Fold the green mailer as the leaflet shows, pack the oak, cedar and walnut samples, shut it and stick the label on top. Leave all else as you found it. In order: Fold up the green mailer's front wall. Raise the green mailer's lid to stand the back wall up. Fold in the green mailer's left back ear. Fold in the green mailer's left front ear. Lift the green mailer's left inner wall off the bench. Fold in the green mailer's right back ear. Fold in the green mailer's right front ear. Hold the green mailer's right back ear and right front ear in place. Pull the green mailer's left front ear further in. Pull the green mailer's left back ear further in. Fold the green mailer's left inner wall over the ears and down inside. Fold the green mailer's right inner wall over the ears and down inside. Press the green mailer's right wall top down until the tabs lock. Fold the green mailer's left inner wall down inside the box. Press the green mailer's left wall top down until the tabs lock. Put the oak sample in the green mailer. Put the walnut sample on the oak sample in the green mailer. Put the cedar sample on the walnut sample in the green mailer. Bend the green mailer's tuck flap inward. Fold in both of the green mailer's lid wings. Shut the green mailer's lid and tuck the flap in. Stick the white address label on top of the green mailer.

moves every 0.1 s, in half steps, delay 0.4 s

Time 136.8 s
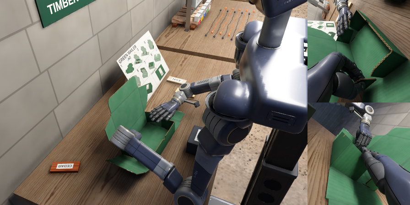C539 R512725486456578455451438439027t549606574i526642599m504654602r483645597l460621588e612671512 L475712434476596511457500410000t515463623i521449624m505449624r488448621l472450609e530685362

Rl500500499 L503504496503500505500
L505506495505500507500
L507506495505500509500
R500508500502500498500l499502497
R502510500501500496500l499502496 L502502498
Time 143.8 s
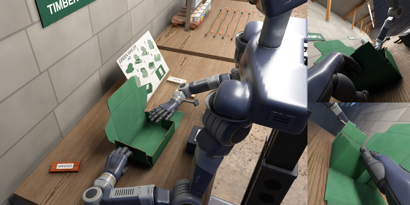C539 R512725486461579452447439442027t551605574i526641600m504654602r483645597l461624584e610670514 L473706415525570567476572435044t514483625i521424625m504424625r487424622l472421609e525683359

L514500524502500498500i500498501
R507512497 L508500513m501500500
Rl499497503 Li501496501m501499500
Rt503498502l499497504 Li501495501
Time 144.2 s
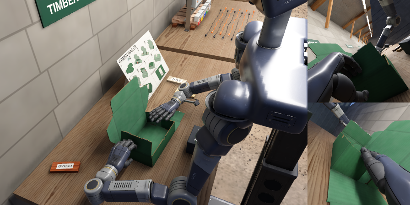C539 R513725486462579452446439442027t549605575i526641600m504654602r483645597l461624584e611669514 L477705423533564569473577442044t515483625i521425625m503423626r487424622l472421609e523682361

Rt504498501l499496504 L504502503500500502500
Rl499497504 Li500494501
Rt504499501l499496504 Li500494500
Rt505498501 Li500494500
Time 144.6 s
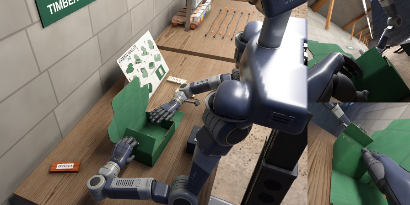C539 R513726485463579451445439442026t546606575i526641600m504654602r483645597l460623585e611669514 L479704427534563570473578443042t515483625i521427625m504424626r487424622l472421609e524683362

R502512500501500496500t504499501l500496504
R504510501t504498501 L506504511
R504510499l500497504 L512508526496500501500
R504510499t504498501 L516510531487500506500e510504500
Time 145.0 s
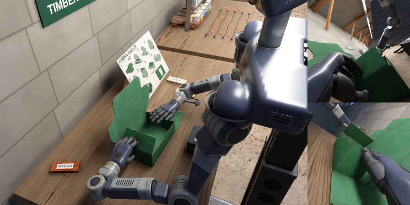C539 R513726485463579452445439442026t546606575i526641600m504654602r483645597l460624584e611669514 L479705427534563570473578444043t515483625i521425626m504424625r487424622l472421609e524683362

L514508526476500512500i500501500m499498501e513504496
Rl499496504 L511506518467500515500i500503500e513504496
L508506513463498517500m499498501
Rt503499501 L508508513463498519500i500502500m500498501
